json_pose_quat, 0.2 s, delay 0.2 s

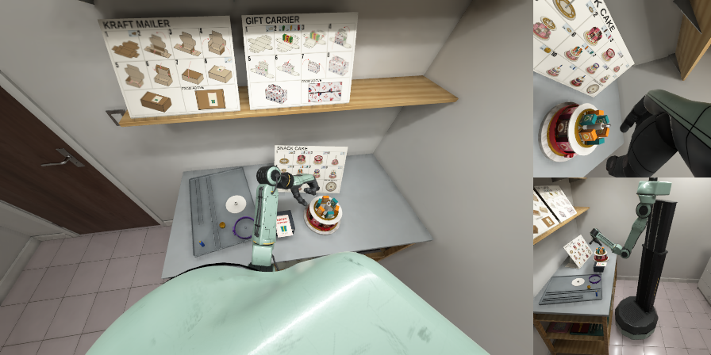R 264 -475 1081, -57 -13 -81, 9 -99 9, 30, tips 19 23 148, 20 90 150, 8 52 90, -13 48 79. Base. Head -43 52. Camera 86 -51 1761, 45 -42 -79, -68 -73 0
{"arm": {"position": [0.264, -0.475, 1.081], "rotation": [0.057, 0.951, 0.030, -0.304], "gripper": 0.030, "thumb": [0.019, 0.023, 0.148], "index": [0.020, 0.090, 0.150], "middle": [0.008, 0.052, 0.090], "ring": [-0.013, 0.048, 0.079]}, "base": [0.000, 0.000, 0.000], "head": [-0.749, 0.906]}

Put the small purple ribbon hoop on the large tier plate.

{"arm": {"position": [0.316, -0.402, 1.036], "rotation": [0.083, 0.931, 0.152, -0.321], "gripper": 0.033, "thumb": [0.020, 0.020, 0.148], "index": [0.020, 0.093, 0.150], "middle": [0.008, 0.053, 0.089]}}
